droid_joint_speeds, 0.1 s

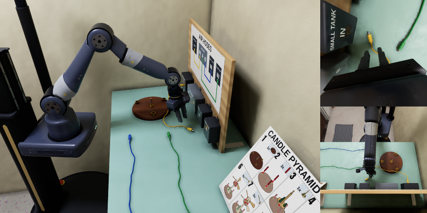R joints -9 46 73 -3 49 51, 623 82 66, 21 -1 -98, -62 -77 -13, 26. Torso joints 448. Base. Camera 635 -925 776, -10 84 -54, 100 9 -4

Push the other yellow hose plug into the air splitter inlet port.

[0.21, 0.03, -0.03, 0.36, -0.17, -0.36, 0.77, 0.000, 0.000, 0.000, 0.00]
